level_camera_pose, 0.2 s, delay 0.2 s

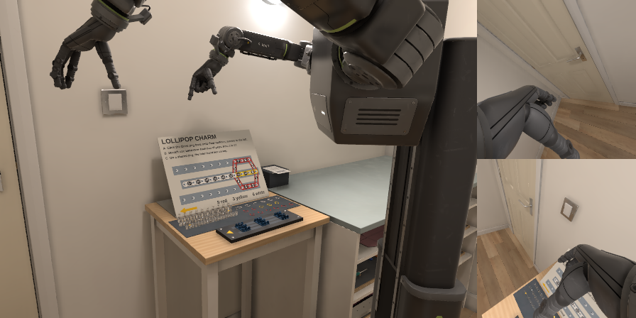R -116 40 1052, 0 91 -41, -86 21 47, 60, tips 13 -11 103, 13 88 104, 5 36 63, -8 34 56, -18 33 50. L -281 6 636, 0 100 0, 100 0 -8, 81, tips 13 10 103, 18 -89 104, 3 -89 105, -11 -90 102, -24 -88 86. Base. Camera 466, 0 23 97, 100 -1 0
R471510513500591459414521547060t500500500i500500500m500500500r500500500l500500500 L430501409500600500600500492081t500500500i500500500m500500500r500500500l500500500 B500500500

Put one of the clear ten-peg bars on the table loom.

R466524510474562427472568568060i500501500m500500501
